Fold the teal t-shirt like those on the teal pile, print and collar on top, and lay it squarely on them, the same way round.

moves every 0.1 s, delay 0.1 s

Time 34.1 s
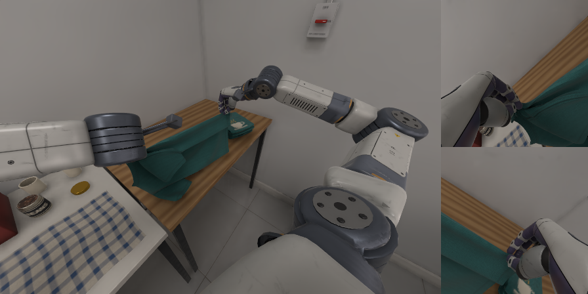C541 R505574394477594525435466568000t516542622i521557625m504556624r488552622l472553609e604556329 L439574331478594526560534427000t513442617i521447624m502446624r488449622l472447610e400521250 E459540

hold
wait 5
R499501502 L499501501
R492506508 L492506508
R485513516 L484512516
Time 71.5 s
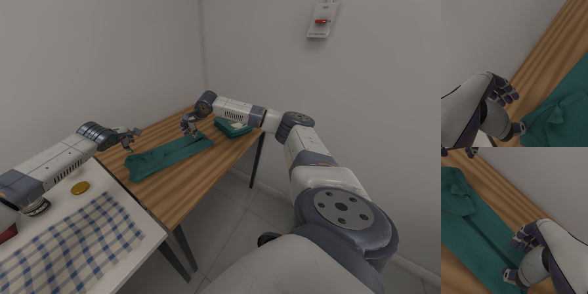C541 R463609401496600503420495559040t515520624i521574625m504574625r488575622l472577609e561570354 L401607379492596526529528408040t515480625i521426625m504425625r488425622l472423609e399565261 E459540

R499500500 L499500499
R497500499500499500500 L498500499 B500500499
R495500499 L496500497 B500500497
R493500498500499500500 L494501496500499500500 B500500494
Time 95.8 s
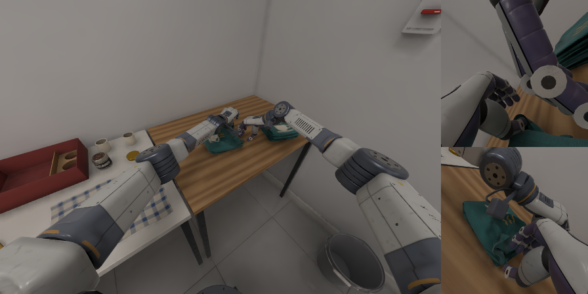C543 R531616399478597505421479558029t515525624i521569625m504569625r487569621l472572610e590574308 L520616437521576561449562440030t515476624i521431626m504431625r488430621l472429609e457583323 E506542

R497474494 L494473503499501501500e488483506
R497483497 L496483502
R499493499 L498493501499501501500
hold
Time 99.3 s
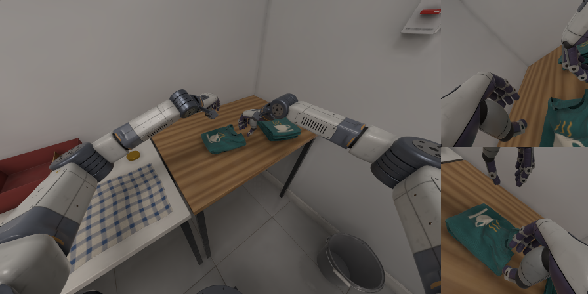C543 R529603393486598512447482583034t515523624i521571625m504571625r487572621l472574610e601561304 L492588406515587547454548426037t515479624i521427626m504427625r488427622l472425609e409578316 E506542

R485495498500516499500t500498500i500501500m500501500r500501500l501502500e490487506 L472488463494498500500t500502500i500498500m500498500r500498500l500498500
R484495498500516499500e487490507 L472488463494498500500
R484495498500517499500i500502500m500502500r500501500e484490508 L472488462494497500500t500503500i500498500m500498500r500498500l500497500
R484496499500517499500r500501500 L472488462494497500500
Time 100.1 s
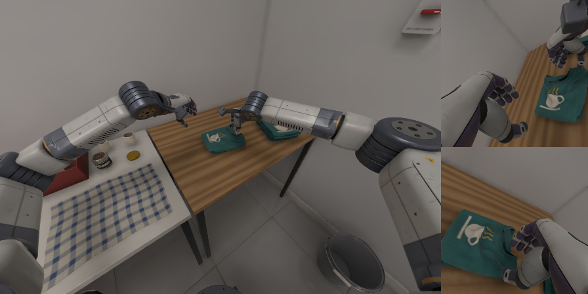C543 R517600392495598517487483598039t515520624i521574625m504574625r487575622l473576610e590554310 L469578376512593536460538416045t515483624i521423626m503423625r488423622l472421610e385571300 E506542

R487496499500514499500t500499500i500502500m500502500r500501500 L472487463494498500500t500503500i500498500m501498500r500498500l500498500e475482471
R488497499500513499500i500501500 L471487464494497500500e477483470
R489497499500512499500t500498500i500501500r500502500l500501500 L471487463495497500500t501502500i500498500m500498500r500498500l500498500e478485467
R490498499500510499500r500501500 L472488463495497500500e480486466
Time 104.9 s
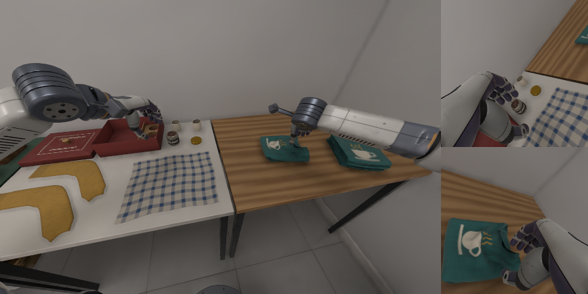C543 R578597373510598515555483581043t515517624i521576626m503576625r487577622l473578610e621551288 L448568347509597524467526409052t515486624i521420626m504420625r487420622l473417610e368561276 E506542

R528500484500505500500e516498479 B500500525
R529501483500505500500 B500500526
R528500483500506500500 B500500525
R528500482499506500500 B500500525
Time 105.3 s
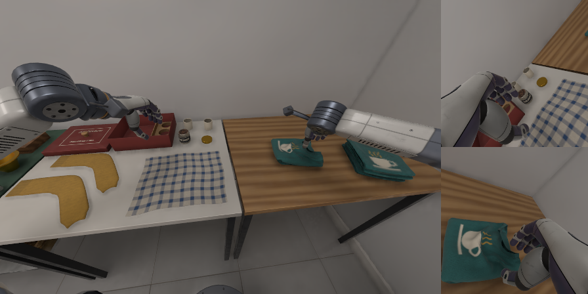C543 R590597366511598514561482577043t515517624i521576626m503576625r487577622l473578610e628550280 L448568347509597524467526409052t515486624i521420626m504420625r487420622l473417610e368561276 E506542

R527500481499506500500 B500500525
R526500481500505500500 B500500525
R526500481500505500500 B500500525
R525500481500505500500 B500500524
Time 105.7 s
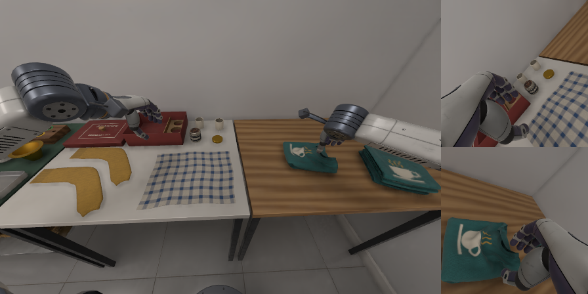C543 R601597359512598513567482572043t515517624i521576626m503576625r487577622l473578610e633552271 L448568347509597524467526409052t515486624i521420626m504420625r487420622l473417610e368561276 E506542

R524500481500506500500e510500478 B500500523
R524500481500506500500e509499478 B500500523
R523500481500505500500 B500500523
R522501480500505500500 B500500523
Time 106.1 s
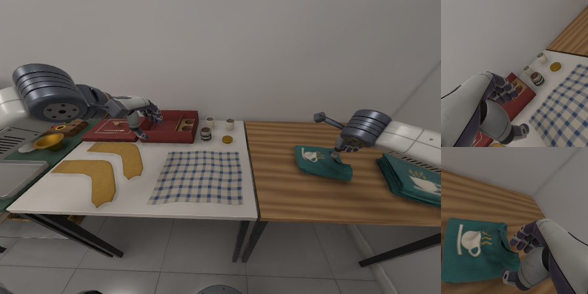C543 R611597351513598512573482567043t515517624i521576626m503576625r487577622l473578610e637553262 L448568347509597524467526409052t515486624i521420626m504420625r487420622l473417610e368561276 E506542

R521500480500505500500 B500500522
R521500481499505500500 B500500522
R520500481499504500500 B500500521
R519500481500504500500 B500500520
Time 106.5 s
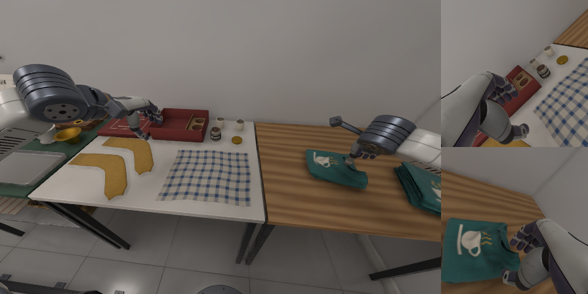C543 R619597343513598511577483562043t515517624i521576626m503576625r487577622l473578610e640554253 L448569347509597524467526409052t515486624i521420626m504420625r487420622l473417610e368561276 E506542

R518500481500504500500 B500500520
R517500482500504500500 B500500519
R516500483500504500500 B500500518
R516500483500504500500 B500500518
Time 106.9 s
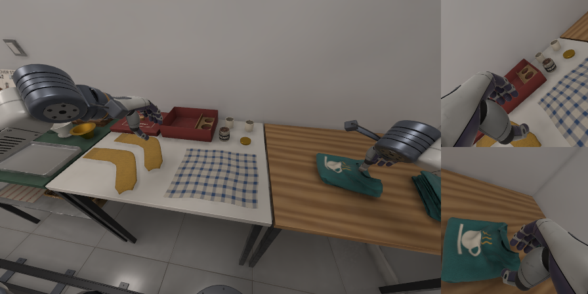C543 R627597336514599510580483557043t515517624i521576626m503576625r487577622l473578610e642555244 L448569347509597524467526409052t515486624i521420626m504420625r487420622l473417610e368561276 E506542

R514500483500504500500 B500500517
R513500484500504500500 B500500516
R513500485500504500500 B500500515
R512500485500503500500 B500500514
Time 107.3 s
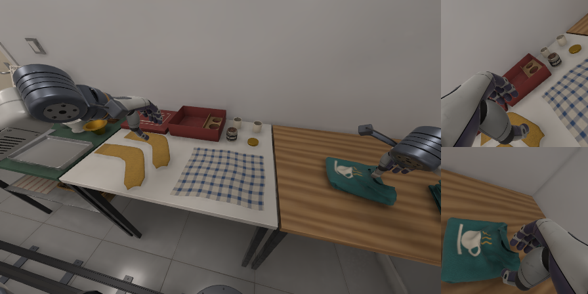C543 R633597329514598510583483553043t515517624i521576626m503576625r487577622l473578610e643556237 L448569347509597524467526409052t515486624i521420626m504420625r487420622l473417610e368561276 E506542

R511500486500503500500 B500500513
R510500487 B500500513
R509500488500502500500 B500500512
R508500489500502500500 B500500511
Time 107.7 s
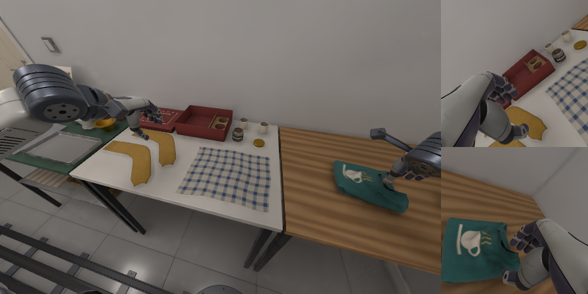C543 R637597324515598509585483549043t515517624i521576626m503576625r487577622l473578610e643557230 L448569347509597524467526409052t515486624i521420626m504420625r487420622l473417610e368561276 E506542

R507500490500503500500 B500500509
R507500491 B500500508
R506500492500502500500 B500500508
R505500493 B500500507
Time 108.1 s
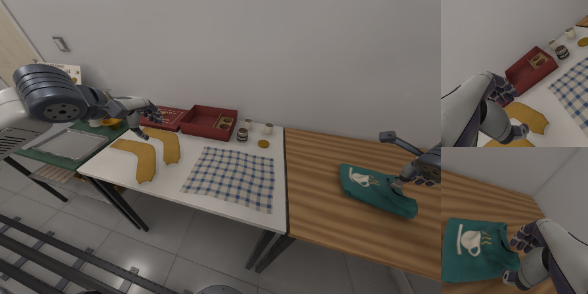C543 R640597319515598509587483547043t515517624i521576626m503576625r487577622l473578610e643558226 L448569347509597524467526409052t515486624i521420626m504420625r487420622l473417610e368561276 E506542

R504500494 B500500506
R504500495499501500500 B500500504
R503500496 B500500504
R502500498500501500500
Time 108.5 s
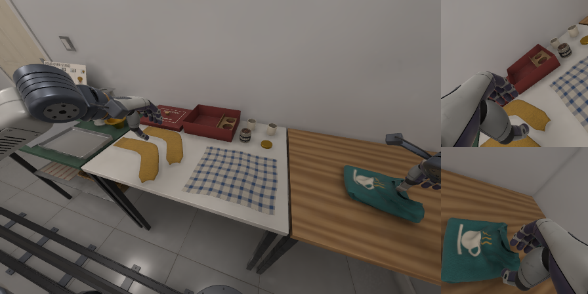C543 R642597317515599508587483545043t515517624i521576626m503576625r487577622l473578610e643558223 L448569347509597524467526409052t515486624i521420626m504420625r487420622l473417610e368561276 E506542

R501500498
hold
hold
hold
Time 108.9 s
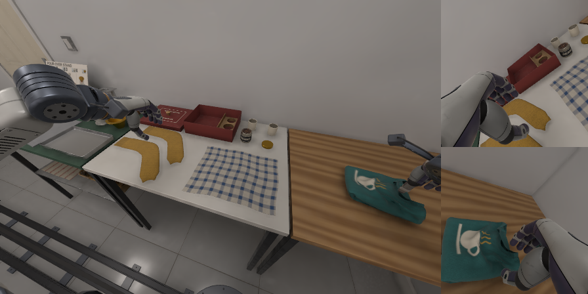C543 R643597316515599508588483545043t515517624i521576626m503576625r487577622l473578610e643558222 L448569347509597524467526409052t515486624i521420626m504420625r487420622l473417610e368561276 E506542

E497500
E479500
E449499
E415497
E385496
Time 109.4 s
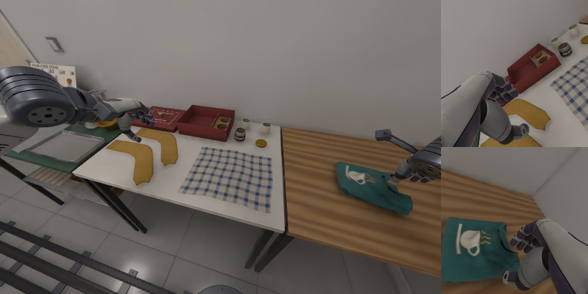C543 R635597327515599509584483551043t515517624i521576626m503576625r487577622l473578610e643558234 L439569343507597525474526407052t515486624i521420626m504420625r487420622l473417610e365561265 E501542

E366495
E360495
E370496
E393496
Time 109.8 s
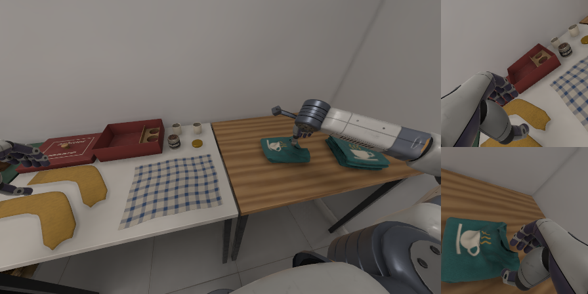C541 R569598381508599515546483587043t515517624i521576626m503576625r487577622l473578610e623559305 L391569295494597525525526407052t515486624i521420626m504420625r487420622l473417610e367561191 E471541

E426497
hold
hold
hold
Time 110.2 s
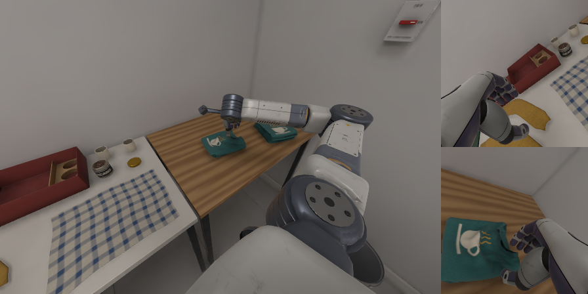C541 R508598396502599517511483598043t515517624i521576626m503576625r487577622l473578610e587559345 L375569250485597521558526423052t515486624i521420626m504420625r487420622l473417610e391561144 E449540

hold
hold
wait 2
R497502501500504500500
R493504502500507500500
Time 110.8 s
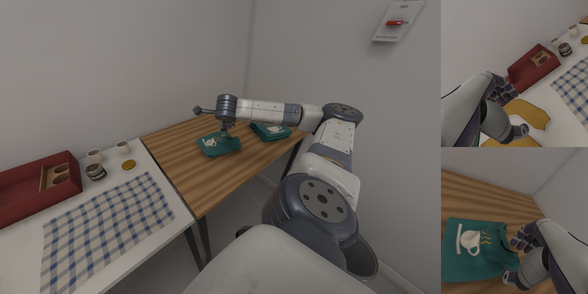C541 R505598396501599517509483598043t515517624i521576626m503576625r487577622l473578610e584559346 L375569247484597521559526424052t515486624i521420626m504420625r487420622l473417610e393561142 E448540

R489507503500510500500
R487508503500512500500
R485509504500514500500
R484509504499515500500
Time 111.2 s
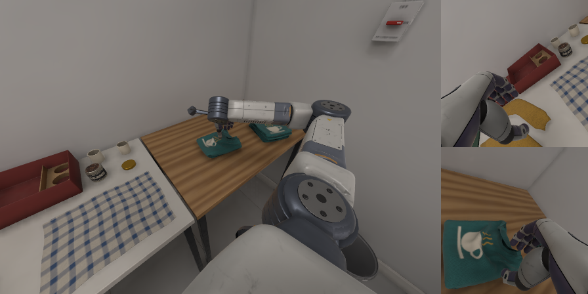C541 R502600397503599517521483596044t515517624i521576626m503576625r487577622l473578610e577558351 L375569247484597521559526424052t515486624i521420626m504420625r487420622l473417610e393561142 E448540

R484510504499516500500
R483510504499516500500
R482511505500517500500
R482511505500518500500
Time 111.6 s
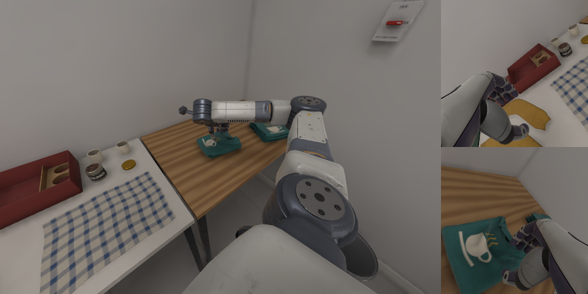C541 R495604398506599515541484590044t515517624i521576626m503576625r487577622l473578610e564558358 L375569247484597521559526424052t515486624i521420626m504420625r487420622l473417610e393561142 E448540

R482511505500518500500
R482511505499517500500
R482511505499517501500e464502508
R482511504500517501500e465501506
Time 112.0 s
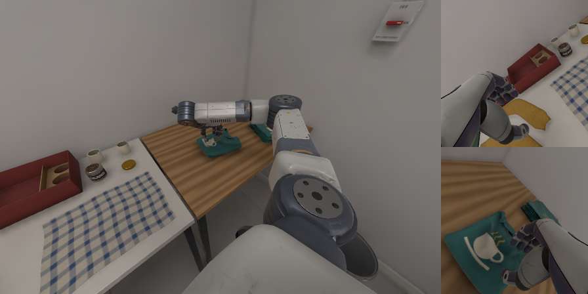C541 R488609400509599512562485577044t515517624i521576626m503576625r487577622l473578610e550559362 L375569247484597521559526424052t515486624i521420626m504420625r487420622l473417610e393561142 E448540

R483510504500516500500
R484509504500515500500
R485509505499514500500e470500502
R487508504500513500500e474498500
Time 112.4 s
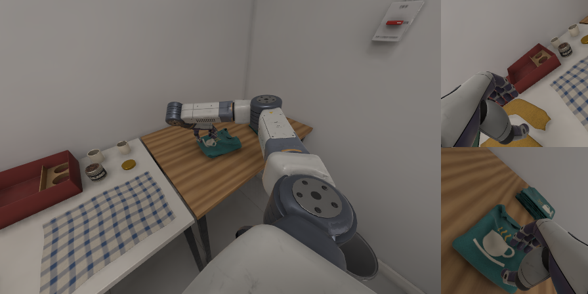C541 R481613402511599509578485561044t515517624i521576626m503576625r487577622l473578610e536560364 L375569247484597521559526424052t515486624i521420626m504420625r487420622l473417610e393561142 E448540

R489507504500512500500e476497500
R491508502500510500500e481498499
R495513502e487498500
R499519502500502500500e493499500
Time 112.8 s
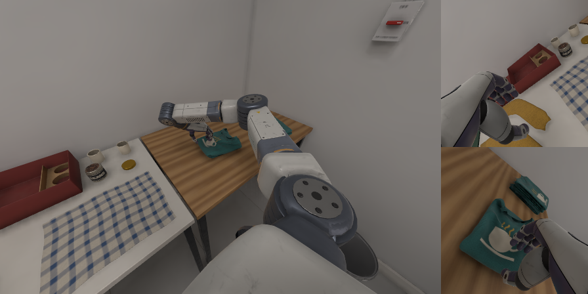C541 R477616403513599507587486547044t515517624i521576626m503576625r487577622l473578610e526559364 L375569247484597521559526424052t515486624i521420626m504420625r487420622l473417610e393561142 E448540

R501522501e498502499
R500520500
R500517500
R500515500
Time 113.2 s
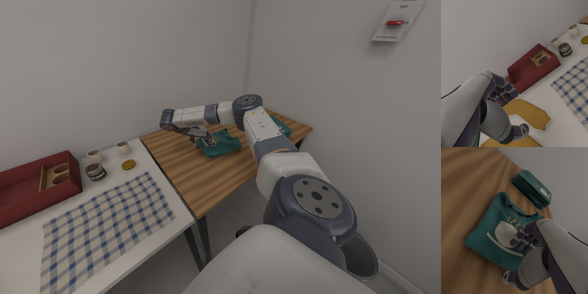C541 R476624403513599507588486546044t515517624i521576626m503576625r487577622l473578610e524560364 L375569247484597521559526424052t515486624i521420626m504420625r487420622l473417610e393561142 E448540

R500511500
R500509500
R501506500
R500505500
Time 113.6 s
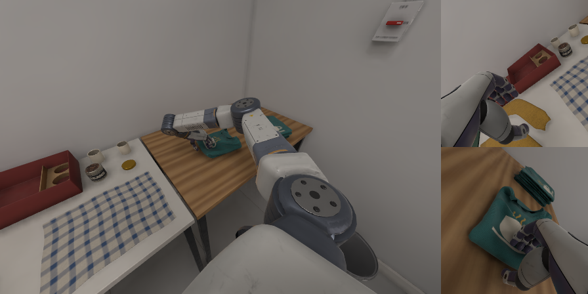C541 R476629403513599507588486546044t515517624i521576626m503576625r487577622l473578610e523562364 L375569247484597521559526424052t515486624i521420626m504420625r487420622l473417610e393561142 E448540

R500503500
R500502500
hold
hold
R501501501t500503500i500498500r500494500l500494500
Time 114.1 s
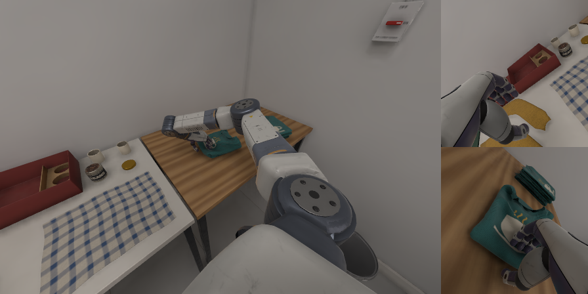C541 R477630403513599507588486546043t515517624i521576626m503576625r487577622l473578610e523563364 L375569247484597521559526424052t515486624i521420626m504420625r487420622l473417610e393561142 E448540

Rt500509499i500495499m501498499
R502502501501500499500t501515498i499492499m501496499
R502502501501500498500t501514498i499492499m500495500r500496500l500497500
R502501501t501515497i500491499m500494500r500496500l500497500
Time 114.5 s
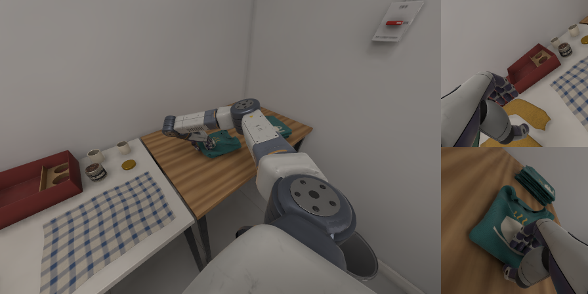C541 R477630404513599507588485546029t516528623i521570625m504573624r487571622l473573610e523563364 L375569247484597521559526424052t515486624i521420626m504420625r487420622l473417610e393561142 E448540

R502500501500500499500t499497502i500498501m500497501
R502501501501500499500m500496501
R502501501501500499500t499498501i500499500m500499500r500495500l500496500
R502501501501500499500t501512497i500493498m500496499r500494500l500495500
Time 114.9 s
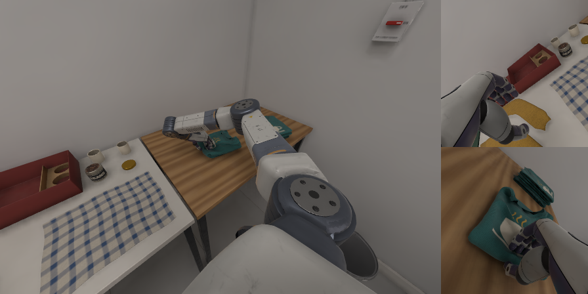C541 R478630404515598508587483546023t515530624i521566625m504568625r487568622l473570610e523563364 L375569247484597521559526424052t515486624i521420626m504420625r487420622l473417610e393561142 E448540

R502502501500500498500t502520494i500489497m500495498l500495500
R502502501
R501501501501500499500t501511496i500493498m500496499r500496500l500497500
R501501501501500499500i500493498l500497500
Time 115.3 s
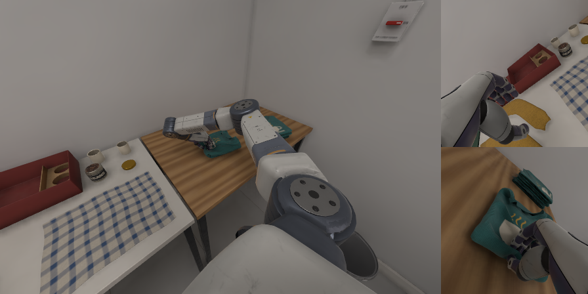C541 R479631405517598509587481546004t516543621i521560624m504564624r487563622l473564610e523563364 L375569247484597521559526424052t515486624i521420626m504420625r487420622l473417610e393561142 E448540

R502501501501500499500t501508497m500497500r500496500
R502502501501500499500
R502502501501500499500t501509497i499492498m500497500l500499500
R501502501r500498500l500498500
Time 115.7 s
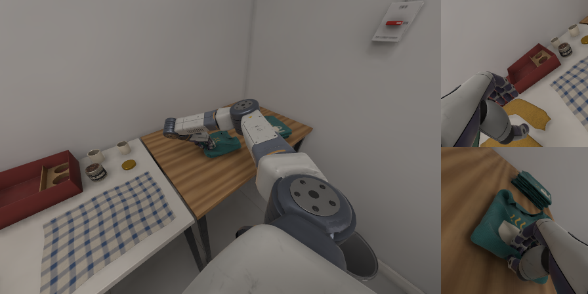C541 R480630405519598510587479545003t516543621i521559624m504561624r487560622l473562610e523563364 L375569247484597521559526424052t515486624i521420626m504420625r487420622l473417610e393561142 E448540

R501502501500500499500t501510496m500497499r500498500
Rt501511496i500491497m500497499r500497500l500498500
hold
hold
Rt501511495i499490497l500499500
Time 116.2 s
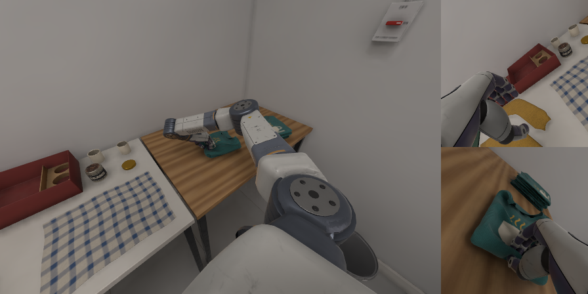C541 R480630405520597510586477545001t516543621i521559625m504559624r487558622l472559610e522563364 L375569247484597521559526424052t515486624i521420626m504420625r487420622l473417610e393561142 E448540

hold
Rt501512495m500498499
hold
Rr500498500
Rm500497500l500499500
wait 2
R500500500t502513495i500489497
R500497500500500501500r501498499
R500494501m500497499
R501491501499499502500t502514495r500497499l500499500
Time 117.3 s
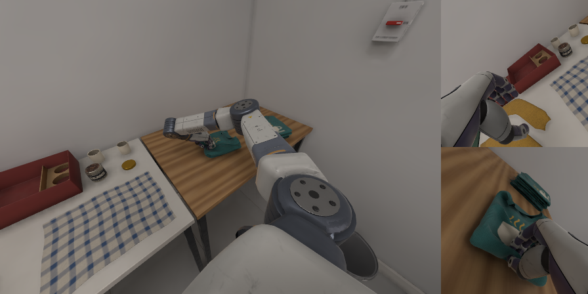C541 R480630405519598510586478545001t516543622i521559625m504558624r487557622l472557610e523563364 L375569247484597521559526424052t515486624i521420626m504420625r487420622l473417610e393561142 E448540

R502488501i499488496
R503485501499499502500m501497499
R503483501499499502500t502515494m501496499r500499500l500499500e510488501
R504481502498498503500r500499500l500499500
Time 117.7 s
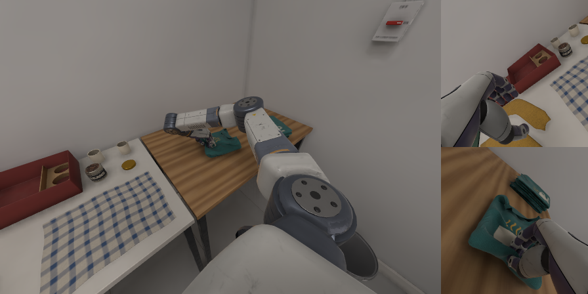C541 R481625406517598509586481547000t516543622i521559626m504558624r487554621l472557610e525561364 L375569247484597521559526424052t515486624i521420626m504420625r487420622l473417610e393561142 E448540

R504478503
R505477503499498502500i500487495r500499500l500499500
R507475503499498502500
R508474503499497502500
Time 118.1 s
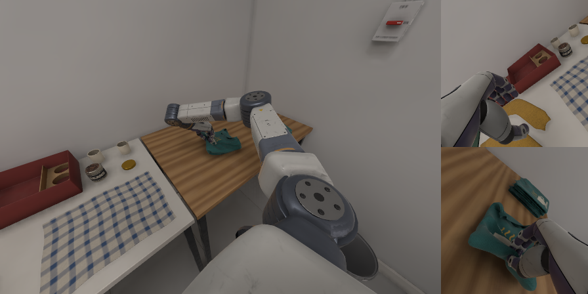C541 R483616407514599508586484549000t516543623i521559626m505557625r487553621l472555610e530557364 L375569247484597521559526424052t515486624i521420626m504420625r487420622l473417610e393561142 E448540

R509473504499497502500
R509474504499496502500
R509475505498496502500
R509477505498496502500
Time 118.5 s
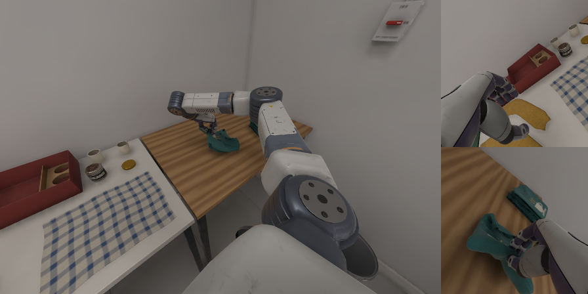C541 R486606408510599507584488554000t516543623i522559626m505557625r487553621l472555610e537553364 L375569247484597521559526424052t515486624i521420626m504420625r487420622l473417610e393561142 E448540

R508480504499497501500
R507485503500498501500
R504491502
R502496501500499500500e503494499
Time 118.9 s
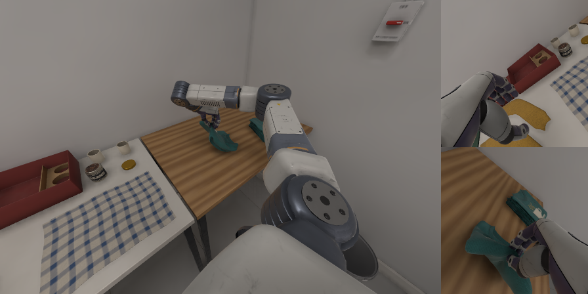C541 R489598410508599506582490557000t516543623i522559626m505557624r487553621l472555610e541551363 L375569247484597521559526424052t515486624i521420626m504420625r487420622l473417610e393561142 E448540

Re499496500
hold
hold
hold
hold
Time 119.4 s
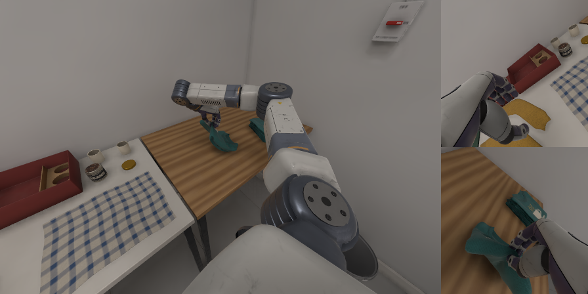C541 R489598410508599506581490557000t516543623i522559626m505557624r487553621l472555610e542550363 L375569247484597521559526424052t515486624i521420626m504420625r487420622l473417610e393561142 E448540

hold
R502496501
R504492503500499500500
R505487504500498500500
R506485505500497500500
R507483505500497500500
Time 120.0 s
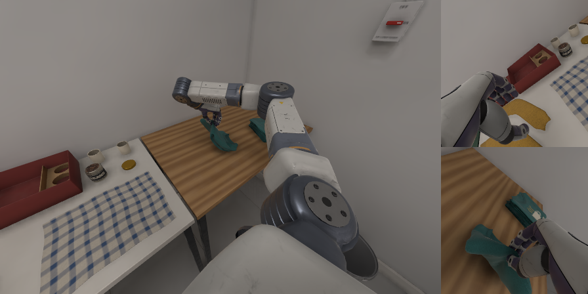C541 R490595411508599506581490558000t516543623i522559626m505557624r487553621l472555610e543549363 L375569247484597521559526424052t515486624i521420626m504420625r487420622l473417610e393561142 E448540

R508482506500496500500
R509481507500496500500
R510480508501495500500
R510478508501495500500
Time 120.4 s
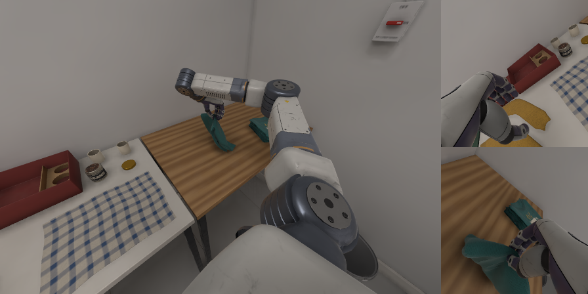C541 R493588413508599506577490562000t516543623i522559626m505557624r487553621l472555610e546548362 L375569247484597521559526424052t515486624i521420626m504420625r487420622l473417610e393561142 E448540

R510477508501494500500
R510477509501493499500
R511477510501492499500
R512477511501491498500
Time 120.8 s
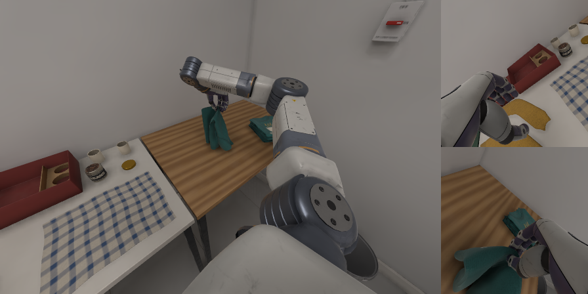C541 R497579417508599508572489568000t516543623i522559626m505557624r487553621l472555610e550546361 L375569247484597521559526424052t515486624i521420626m504420625r487420622l473417610e393561142 E448540

R514478512502491498500e512494496
R516479513502490498500
R517480514503490498500
R518482516503489498500
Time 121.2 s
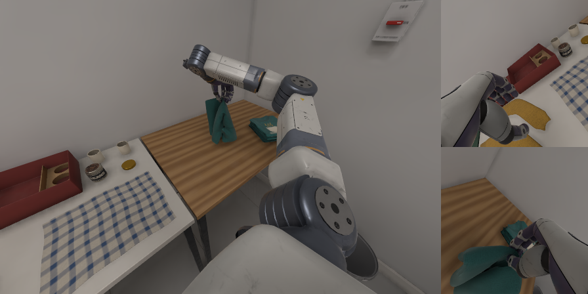C541 R503570421509599511563486577000t516543623i522559626m505557624r487553621l472555610e555544360 L375569247484597521559526424052t515486624i521420626m504420625r487420622l473417610e393561142 E448540

R519484517504489498500
R521487517504489498500
R522489517504488498500
R522490518504488498500
